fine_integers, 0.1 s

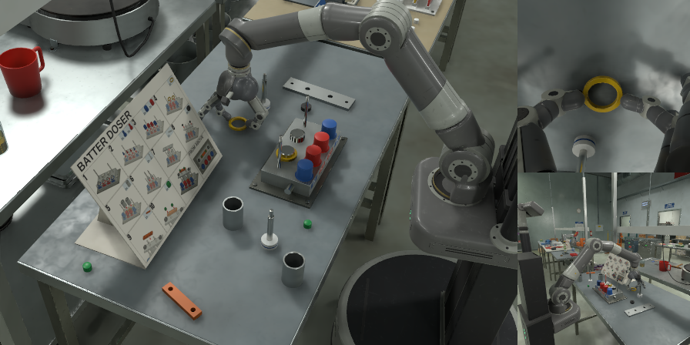R 671 -141 835, 1 0 -100, 97 -22 1, 46, tips 0 -37 160, 30 109 169, 0 32 160, -30 107 170. Base. Camera 352 1274 2017, 13 -71 -69, -98 -20 3
67093,-14117,83464,24522,19554,60,4588,0,-3706,15979,3034,10907,16902,0,3212,16038,-3034,10736,16962,0,0,0

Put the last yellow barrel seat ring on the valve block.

67102,-14116,84152,24518,19556,61,3093,0,-2906,15679,3034,10307,17302,0,2015,15640,-3034,9936,17462,-3,0,0
